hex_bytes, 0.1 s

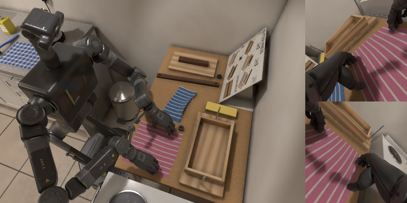R -93 1017 352, 0 100 1, 95 0 -31, 75, tips 15 2 125, 21 92 125, 4 92 126, -12 92 122, -27 90 109. L -15 1017 536, 0 100 0, -88 0 47, 75, tips 15 -1 124, 21 -92 125, 4 -92 125, -12 -92 122, -28 -94 108. Base. Camera 1045, -5 81 58, 100 6 0

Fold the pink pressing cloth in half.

8027F68348008008003848008008008008008008008008008008008008008008007F480283880080080037D800800800800800800800800800800800800800800800800800800
